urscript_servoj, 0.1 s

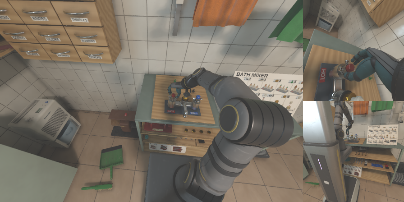R joints 21 12 20 107 37 45 -78, 487 73 903, 0 0 -100, 61 79 0, 37, tips 13 15 104, 17 64 105, 3 65 105. Torso joints 438. Base. Camera 16 166 1405, 63 6 -77, 9 -100 0
servoj([0.3693, 0.2028, 0.3500, 1.8738, 0.6516, 0.7832, -1.3550])
rq_move(138)
set_thumb([0.013, 0.015, 0.104])
set_index([0.017, 0.064, 0.105])
set_middle([0.003, 0.065, 0.105])
set_torso([0.438])
set_base([0.000, 0.000, 0.0000])

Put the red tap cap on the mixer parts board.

rq_move(162)
set_thumb([0.013, 0.021, 0.104])
set_index([0.017, 0.059, 0.105])
set_middle([0.003, 0.059, 0.104])
set_base([0.000, 0.000, 0.0003])
